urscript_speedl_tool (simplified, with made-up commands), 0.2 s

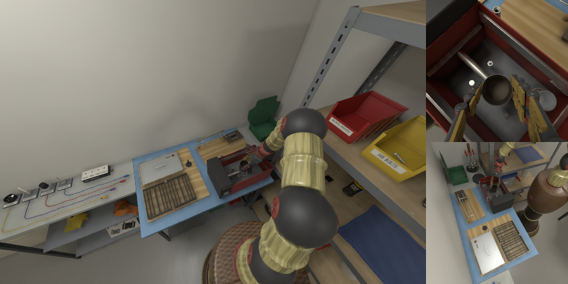R 210 905 572, -36 92 14, 36 -1 93, 57. Base. Camera 1049, 0 76 65, 100 0 0

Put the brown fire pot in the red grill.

speedl(in_tool([-0.048, 0.000, 0.108, 0.05, -0.02, -0.02]), a=5)
rq_move(166)
set_base([0.000, 0.000, 0.00])
